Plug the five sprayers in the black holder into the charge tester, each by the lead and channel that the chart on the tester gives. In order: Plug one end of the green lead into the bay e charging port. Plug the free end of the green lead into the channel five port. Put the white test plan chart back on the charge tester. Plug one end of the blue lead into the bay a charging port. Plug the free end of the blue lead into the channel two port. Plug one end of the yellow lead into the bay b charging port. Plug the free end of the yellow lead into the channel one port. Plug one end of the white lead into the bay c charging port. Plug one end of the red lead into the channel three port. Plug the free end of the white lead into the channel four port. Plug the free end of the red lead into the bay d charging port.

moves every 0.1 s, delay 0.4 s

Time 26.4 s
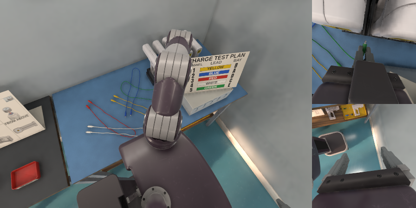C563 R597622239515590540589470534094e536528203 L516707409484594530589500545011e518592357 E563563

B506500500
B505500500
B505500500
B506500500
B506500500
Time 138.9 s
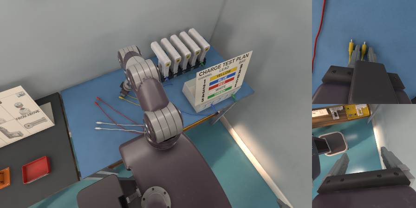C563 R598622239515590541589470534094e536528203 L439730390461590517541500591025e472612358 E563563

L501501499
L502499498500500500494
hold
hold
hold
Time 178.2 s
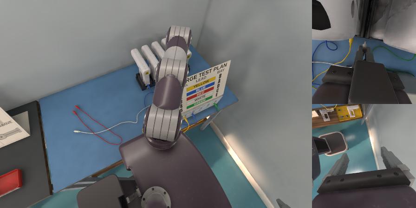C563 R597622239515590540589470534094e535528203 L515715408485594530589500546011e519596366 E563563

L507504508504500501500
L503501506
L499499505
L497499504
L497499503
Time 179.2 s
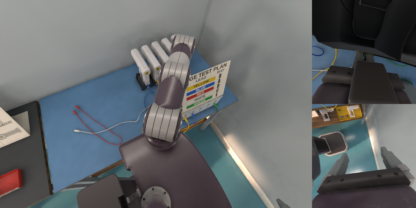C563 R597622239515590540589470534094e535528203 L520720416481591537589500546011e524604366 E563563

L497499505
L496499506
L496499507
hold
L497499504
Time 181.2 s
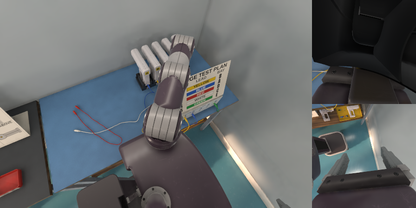C563 R597622239515590540589470534094e535528202 L519720416481591538589500546011e524604366 E563563

L500499499
hold
hold
hold
hold
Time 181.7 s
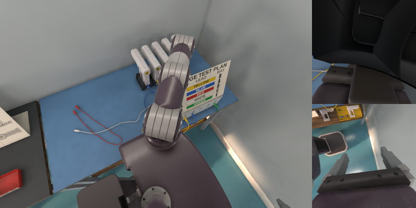C563 R597622239515590540589470534094e535528203 L519720416481591538589500546016e524604366 E563563

L501493497498500499500
L501486494496500498500
L500481491496500498500
L496479488496500498500
L490477486497500499500
L485477485498500499500
L486481486498500499500
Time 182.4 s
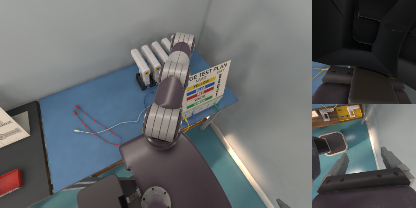C563 R597622239515590540589470534094e535528202 L520716415483592535589500546017e523599366 E563563

L489487489
L494493493
hold
hold
hold
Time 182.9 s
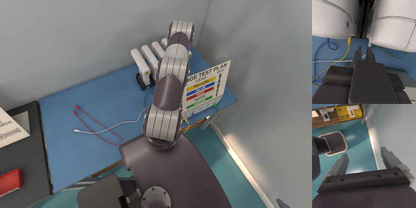C563 R597622239515590540589470534094e535528203 L515706409485594531589499545017e519587365 E563563

hold
B495500500
B485500500
B473500500
B463500500
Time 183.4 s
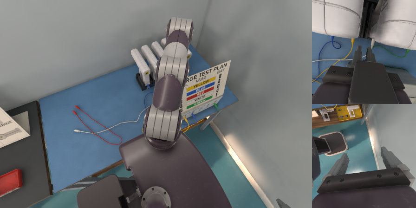C563 R597622239515590540589470534094e535528203 L514705408485594530589500545017e518586364 E563563

B454500500
B445500500
B439500500
B435500500
B432500500
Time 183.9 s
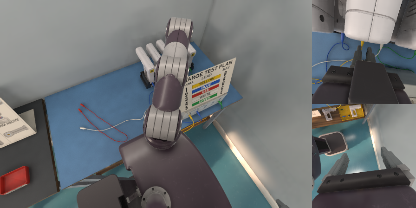C563 R597622238515590540589470534094e533528202 L513705408485594530589500546017e517586364 E563563

B430500500
B431500500
B434500500
B440500500
B446500500
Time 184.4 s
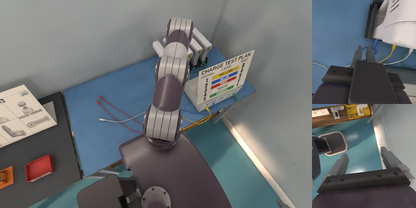C563 R597622239515590540589470534094e535528202 L514705408485594530589500546017e518586364 E563563

B454500500
B463499500
B474499500
B484500500
hold
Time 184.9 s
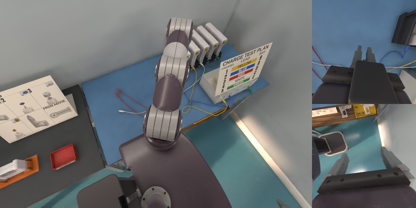C563 R598621239515590541589470534094e536528203 L514705408485594531589499545017e519586365 E563563

hold
hold
hold
hold
hold
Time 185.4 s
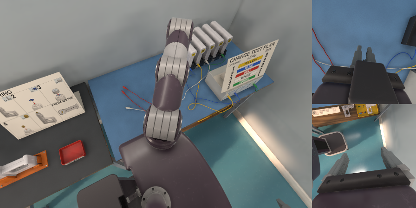C563 R598622239515590540589470534094e536528203 L514705408485594530589500545017e519587365 E563563

hold
hold
hold
hold
L490500496501499501504
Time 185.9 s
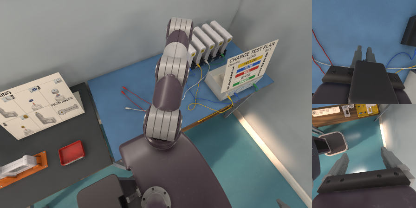C563 R598622239515590540589470534094e535528203 L514705408485594530589500546017e519586364 E563563

L479501493502497501500
L466503490503496502500
L456505488504495503500
L449506486505494503500
L447506485505493503500
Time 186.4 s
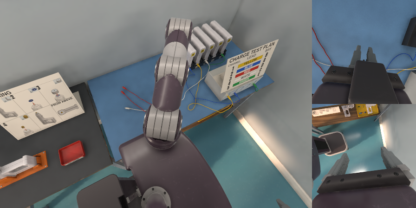C563 R597622239515590540589470534094e535528203 L510706407483594531588500547021e516587364 E563563

L447506485505493504504
L447507485505493504500
L446506486505493504500
L446506485505493504500
L447506485505493504500
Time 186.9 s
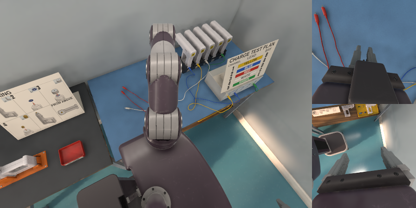C563 R598622239515590540589470534094e535528203 L481710399474589536582501558024e500590361 E563563

L447507484504493504500
L449506486504493504500
L453505487504494504504
L463503490504495504500
L475502493
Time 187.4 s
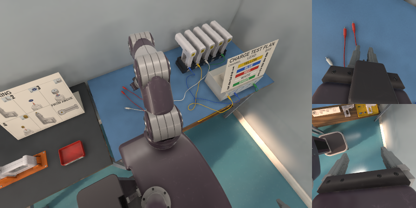C563 R598622239515590541589470534094e536528203 L456713393465585540575500566025e481596357 E563563

L488501496501498502500
L496499498
hold
hold
L501499500500500500503
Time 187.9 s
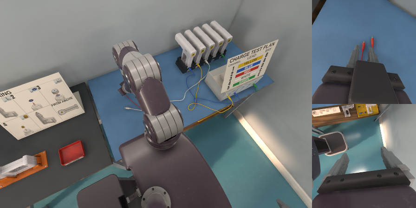C563 R598622239515590541589470534094e536528203 L439716388458581541570500572029e470601352 E563563

hold
L500499500500500500494
hold
L501499499
L501500499
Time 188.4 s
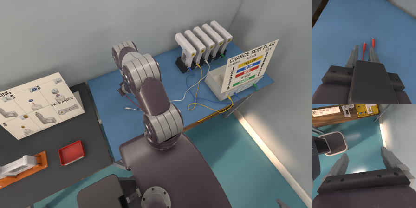C563 R598622239515590540589470534094e536528203 L439716388458581541570500572032e470601352 E563563

L499504501502500503500
L498508504505500505500
L498512505507499507500
L498514505507499508500
L498516505507499508500
L498516505507500507500
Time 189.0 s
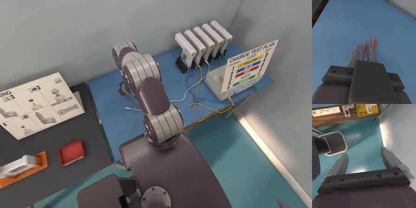C563 R598622239515590541589470534094e536528203 L438717389456579542569500572026e471604353 E563563

L499515503
L499513501
L500509500
L500506499
hold
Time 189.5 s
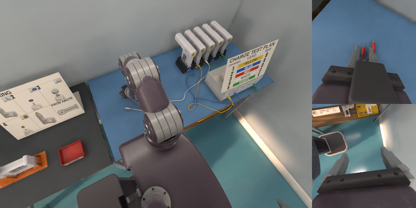C563 R598622239515590540589470534094e536528203 L436725392446568550569500573026e473619353 E563563

hold
hold
hold
L501500499500499500500
L502499498500499500493
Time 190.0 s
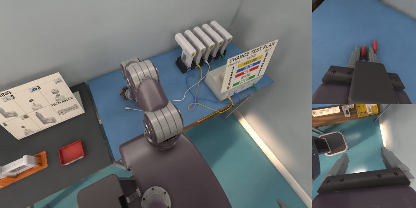C563 R597622239515590541589470534094e535528203 L436729393446567551569500573026e473622353 E563563

hold
hold
L501500499500500500481
hold
hold
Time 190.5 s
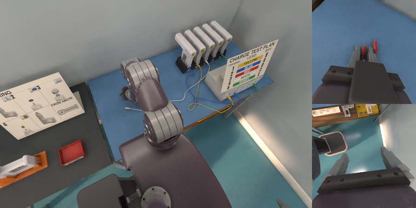C563 R598622239515590540589470534094e536528203 L436729392446567551568500573019e474622352 E563563

hold
hold
hold
L502490498
L503479497
L507469495
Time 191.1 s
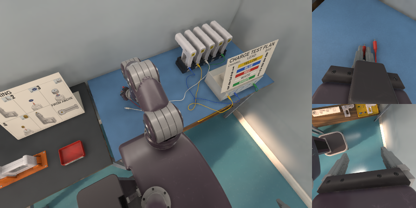C563 R598622239515590540589470534094e536528203 L436729392446567551568500573011e474622353 E563563

L513466493500500501500
L527471490500501501500
L541480488500502501500
L550489486500503501500
L553494486500504500500
L555496485500504500500
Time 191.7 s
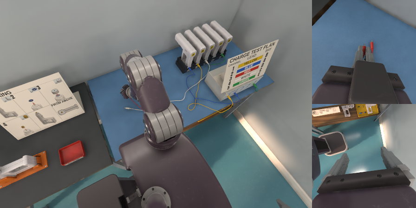C563 R598622239515590540589470534094e536528203 L441716390446567551568500573011e478608354 E563563

L554497484500504500500
L554497484500504501500
L555496485501504501500
L555496485501504500500
L555496485500504500500
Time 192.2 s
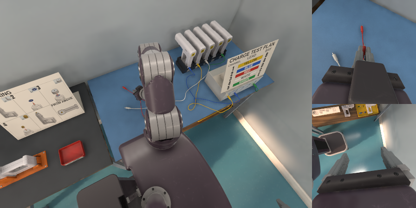C563 R598622239515590540589470534094e535528203 L468712382449567554572500569011e501605356 E563563

L555497485500504500500
L554497485500504500500
L554497485500504500500
L555496485500504500500
L555497485500504500500
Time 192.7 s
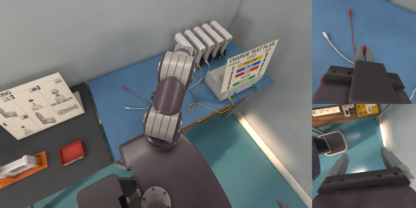C563 R597622239515590540589470534094e535528203 L496711375452566557577500564011e532604349 E563563

L555497485500504500500
L555497485500503499500
L555497485500503499500
L555497485500504500500
L555498485500504500500
